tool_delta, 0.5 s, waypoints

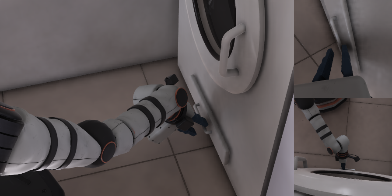R 113 971 825, 61 74 27, 72 -67 19, 30. Camera 1075, -2 73 69, 100 3 0

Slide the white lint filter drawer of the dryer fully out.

R499500508500500500500
